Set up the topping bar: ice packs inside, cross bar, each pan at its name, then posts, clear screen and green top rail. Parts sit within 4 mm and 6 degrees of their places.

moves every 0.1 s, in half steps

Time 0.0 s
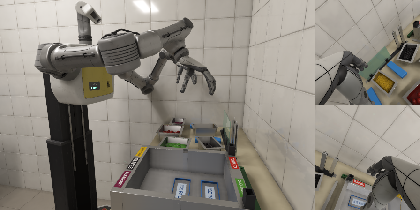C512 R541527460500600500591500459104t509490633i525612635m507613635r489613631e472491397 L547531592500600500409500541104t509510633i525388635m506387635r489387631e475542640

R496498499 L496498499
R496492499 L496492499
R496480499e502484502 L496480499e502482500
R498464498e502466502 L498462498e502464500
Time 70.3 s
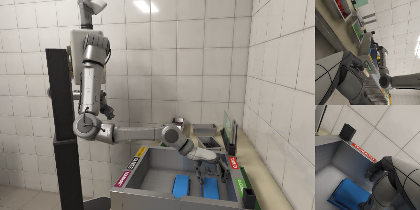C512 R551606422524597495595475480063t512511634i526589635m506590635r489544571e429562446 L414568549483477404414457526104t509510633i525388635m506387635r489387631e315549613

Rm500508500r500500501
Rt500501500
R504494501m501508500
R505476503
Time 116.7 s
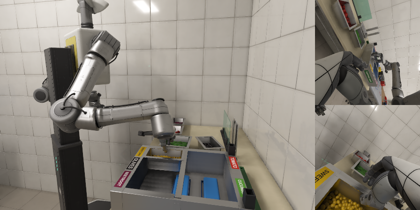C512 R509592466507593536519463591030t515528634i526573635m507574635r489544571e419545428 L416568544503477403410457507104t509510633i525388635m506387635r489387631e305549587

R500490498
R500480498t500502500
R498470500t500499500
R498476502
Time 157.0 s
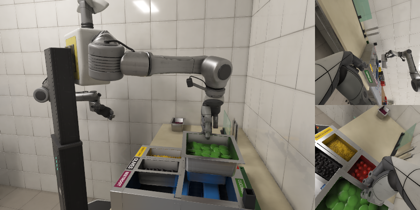C512 R543562419492592461514540591000t516536634i526552635m505553635r488547560e463498402 L416568544503477403410457507104t509510633i525388635m506387635r489387631e305549587

R501572480t503534485
R497550496496502499500t503534485
R499526504t503534485
Rt503534485
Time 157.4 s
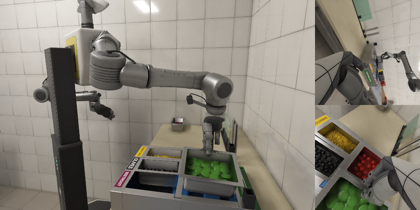C512 R544576415491591461519541589001t516536635i526552635m505553635r488547560e462503403 L416568544503477403410457507104t509510633i525388635m506387635r489387631e305549587

R499498504t503535485
Rt503534485
R498496502496500501500t503534485
Rt503535485
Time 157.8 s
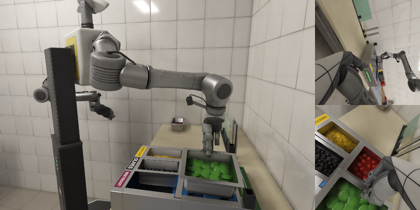C512 R544576415491591460519541589000t516536635i526552635m505553635r488547560e462504403 L416568544503477403410457507104t509510633i525388635m506387635r489387631e305549587

R499494504496500501500t503535485
Rt503535485
R498494502496500501500t503535485
R499502504498500498500t503535485
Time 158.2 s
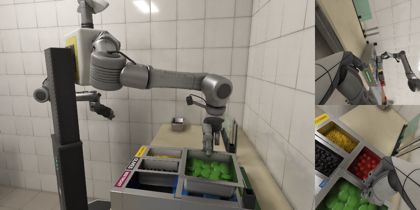C512 R544576415491591459519542589001t516536635i526552635m505553635r488547560e462503403 L416568544503477403410457507104t509510633i525388635m506387635r489387631e305549587

R497514508499500496500t503535485
R497530508501502492500t503535485
R497544505502502488500t503535485
R494546503501502490500t503535484
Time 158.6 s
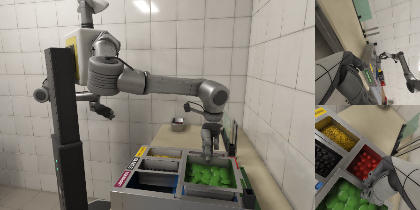C512 R544583416496592462522538590000t516536635i526552635m505553635r488547560e460508404 L416568544503477403410457507104t509510633i525388635m506387635r489387631e305549587

R496538503t503535484
R499524504t503535485
Rt503535484
Rt503535484
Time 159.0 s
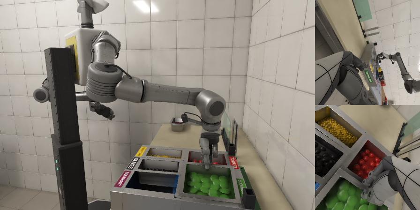C512 R544589416497592462523538590000t516536635i526552635m506553635r488547560e459512406 L416568544503477403410457507104t509510633i525388635m506387635r489387631e305549587

Rt503535484i494484492
Rt503535484
Rt503535484
R498498502500500500500t501526490i496488495m500490494
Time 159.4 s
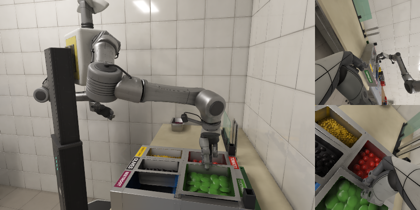C512 R544589416498592462523538590000t516537634i525552635m505553635r488547560e459512405 L416568544503477403410457507104t509510633i525388635m506387635r489387631e305549587

Rt500509497i499496498m500497498
R501496504500500500500t500499500i500499500m500501500
R500494502502500500500i500501500
R498494502508498499500t500501500m500502501
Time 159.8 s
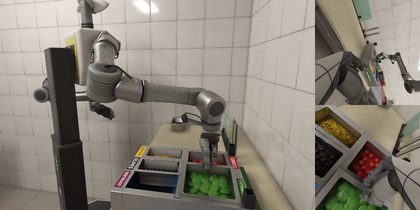C512 R544589416498593464523536591004t516533635i526553635m506554635r488547560e459512406 L416568544503477403410457507104t509510633i525388635m506387635r489387631e305549587

R498494500514498498500t500501499i500503500m500502500
R498494498520498497500t500499499i501505501m500504500
R498496498526500496500t500497499i501511500m500509500r500498503
R499496496532500495500t499494500i501518499m500513501r501497507
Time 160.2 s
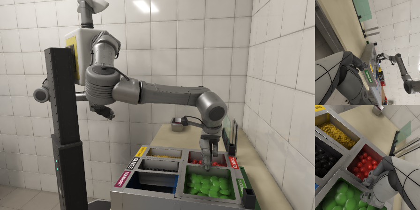C512 R544589416500597477523523595012t515531634i526558637m506560635r488547561e457515406 L416568544503477403410457507104t509510633i525388635m506387635r489387631e305549587

R499498496534498497500t499492500i500524497m501513500r501497507
R497502496536498497500t499494500i499516499m501511500r500499506
R499504496536498497500t500498500i499504501m501506500r500500504
R500504498536498495500t500501500i500496501r500500503
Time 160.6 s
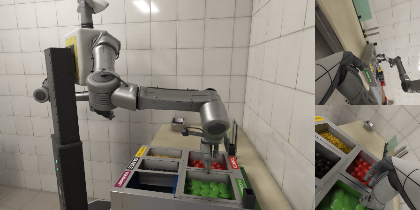C512 R544590416503600502522498598035t514524634i525578635m507574635r489544569e459520409 L416568544503477403410457507104t509510633i525388635m506387635r489387631e305549587

R500506498536498495500t500503500
R500508498536498497500i500498500
R500508498536498497500r500500501
R500508500534498497500t500501500
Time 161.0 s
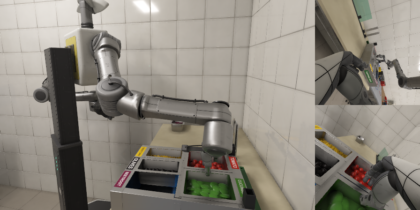C512 R544591417506596528520471594031t515527634i526574635m507574635r489544571e466525413 L416568544503477403410457507104t509510633i525388635m506387635r489387631e305549587

R500506500520500497500
hold
R498494500500500500500
R496488499
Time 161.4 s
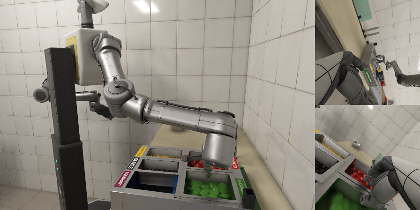C512 R544592417508593537519462591031t515527634i526574635m507574635r489544571e469527416 L416568544503477403410457507104t509510633i525388635m506387635r489387631e305549587

R498476498t500502500
R500468500t500501500
R500474500
hold
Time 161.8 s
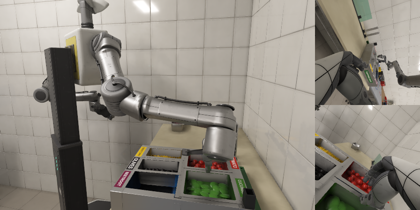C512 R544587416507593537519463591030t515528634i526574635m507574635r489544571e468525414 L416568544503477403410457507104t509510633i525388635m506387635r489387631e305549587

R498498502
hold
hold
hold
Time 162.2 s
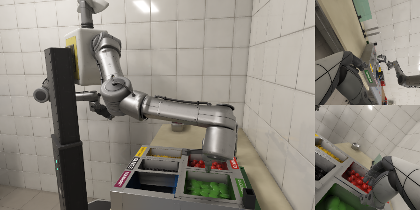C512 R544587416507593537519462591030t515528634i526574635m507574635r489544572e468525414 L416568544503477403410457507104t509510633i525388635m506387635r489387631e305549587

R498482512
R496466527
R494460557498496500500t500501500i500499500m500499500e461490484
R491466586496490501500
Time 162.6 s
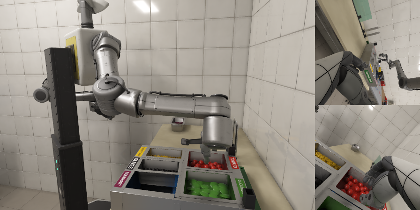C512 R543581424506593536517464592029t515528634i526573635m507574635r489544572e462524412 L416568544503477403410457507104t509510633i525388635m506387635r489387631e305549587

R489476607494484501500
R489484617492480501500
R490492621490474501500
R490496623488470500500e519498503
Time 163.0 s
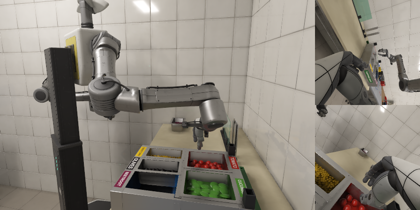C512 R541579447500596529503471596028t515529634i526573635m507573635r489544572e459524411 L416568544503477403410457507104t509510633i525388635m506387635r489387631e305549587

R492500621488470500500
R490502621488470500500
R490502621488470498500
R488504621488470498500
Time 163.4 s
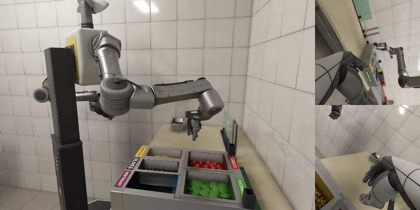C512 R539580471496598519482480596028t515529634i526573635m507573635r489544572e466524413 L416568544503477403410457507104t509510633i525388635m506387635r489387631e305549587

R488506621487470496500
R490506621487470496500
R488506621487470496500
R487506619489470494500
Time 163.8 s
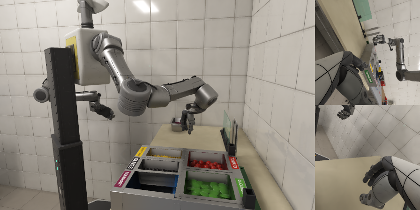C512 R536582495495600508461490592028t515529634i526573635m507573635r489544572e479527420 L416568544503477403410457507104t509510633i525388635m506387635r489387631e305549587

R487506619489470494500
R485506619489470494500
R485506619491470491500
R485508619491472491500
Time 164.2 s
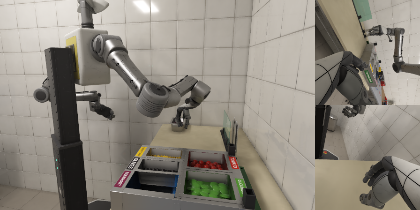C512 R534584519500600499442500581028t515529634i526573635m507573635r489544572e495532433 L416568544503477403410457507104t509510633i525388635m506387635r489387631e305549587

R485508619491472491500
R485506617491470491500
R485506617492470489500
R483508618492470489500
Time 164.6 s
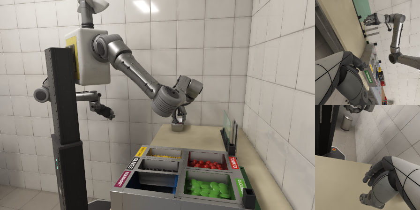C512 R532586544507599493426510567028t515529634i526573635m507573635r489544572e508537454 L416568545503477403410457507104t509510633i525388635m506387635r489387631e305549587

R483508618492470489500e542526619
R483508616492470489500
R481508618494470489500
R483508616494472487500
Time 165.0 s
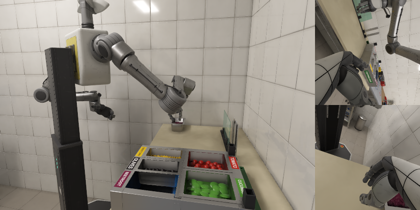C512 R529588568516598490415519549028t515529634i526573635m507573635r489544572e516541480 L416568545503477403410457507104t509510633i525388635m506387635r489387631e305549587

R482510614496472486500
R484510613496470486500
R484512613496470486500
R484512613498474486500
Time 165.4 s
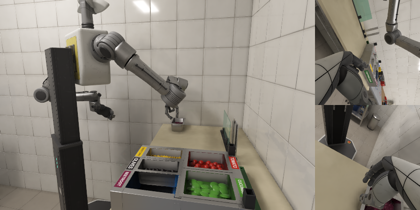C512 R527591592527596490409529529028t515529634i526573635m507573635r489544572e519540506 L416568545503477403410457507104t509510633i525388635m506387635r489387631e305549587

R482514614499478490500
R484516610501484492500
R488518595501490496500
R490518572502496498500
